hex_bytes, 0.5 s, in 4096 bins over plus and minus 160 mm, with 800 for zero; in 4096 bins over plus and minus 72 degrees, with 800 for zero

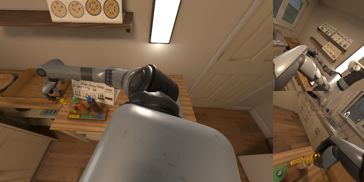R -523 555 355, 0 100 0, -81 0 -59, 19, tips 16 29 123, 25 66 125, 6 63 124, -14 43 56. L -206 1 -314, 55 24 80, 82 1 -57, 96, tips 17 13 122, 29 -106 123, 6 -107 125, -18 -107 121. Base. Head -71 54. Camera 836, 0 81 59, 100 0 0

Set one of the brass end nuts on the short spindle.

8037FE82E7F57FE8DCF44800800800800800800800800800800800800800800800800800800000800800800800800800800800800800800800800800800800800
